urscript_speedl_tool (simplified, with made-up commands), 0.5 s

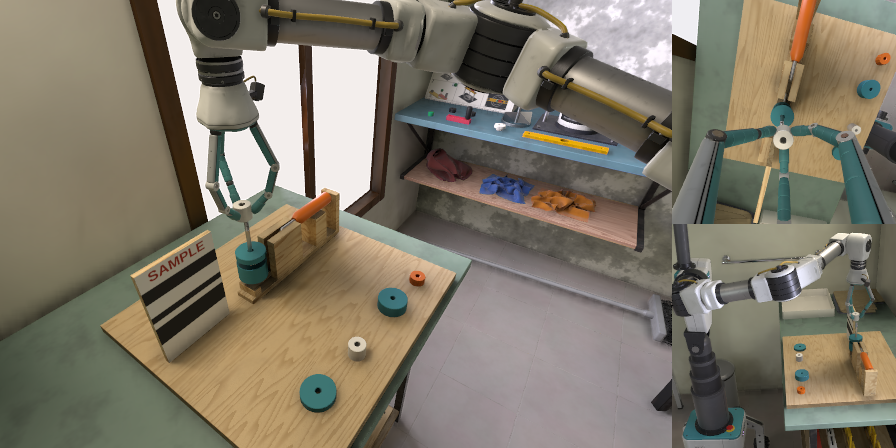R -152 333 518, 0 100 0, 62 0 -78, 24, tips 0 -19 198, 15 9 198, -16 10 198. Base. Camera 554, 0 57 82, 100 -1 0

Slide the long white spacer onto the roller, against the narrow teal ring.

speedl(in_tool([0.005, -0.007, 0.030, 0.00, 0.00, 0.00]), a=5)
rq_move(241)
set_thumb([0.000, 0.000, 0.000])
set_index([0.000, 0.000, 0.000])
set_middle([0.000, 0.000, 0.000])
set_base([0.000, 0.000, 0.000])
